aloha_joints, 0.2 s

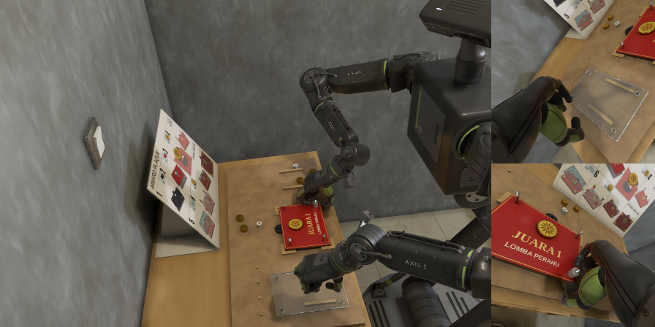R joints 79 27 -114 127 28 -94 121, 385 -78 20, 6 -1 -100, 98 -20 6, 19, tips 17 23 106, 17 69 108, 7 44 68, -10 40 61, -22 40 55. L joints 100 78 -113 119 71 -42 24, 440 294 107, 0 -1 -100, -91 42 0, 17, tips 17 -24 107, 17 -69 107, 6 -44 74, -10 -40 66, -22 -39 59. Torso joints 424. Base. Camera 550 970 992, 2 -80 -59, -99 6 -11
[1.738, 1.364, -1.968, 2.085, 1.236, -0.737, 0.424, 0.18, 0.017, -0.024, 0.107, 0.017, -0.069, 0.107, 0.006, -0.044, 0.074, -0.010, -0.040, 0.066, -0.022, -0.039, 0.059, 1.379, 0.465, -1.990, 2.212, 0.491, -1.640, 2.120, 0.20, 0.017, 0.023, 0.106, 0.017, 0.069, 0.108, 0.007, 0.044, 0.068, -0.010, 0.040, 0.061, -0.022, 0.040, 0.055, 0.424, 0.000, 0.000, 0.000]

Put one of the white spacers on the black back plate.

[1.739, 1.364, -1.968, 2.085, 1.236, -0.737, 0.424, 0.18, 0.017, -0.025, 0.107, 0.017, -0.070, 0.107, 0.006, -0.044, 0.074, -0.010, -0.040, 0.065, -0.022, -0.039, 0.059, 1.379, 0.463, -1.989, 2.212, 0.491, -1.642, 2.121, 0.19, 0.017, 0.024, 0.106, 0.017, 0.069, 0.108, 0.007, 0.044, 0.074, -0.010, 0.040, 0.062, -0.021, 0.039, 0.059, 0.424, 0.000, 0.000, 0.000]
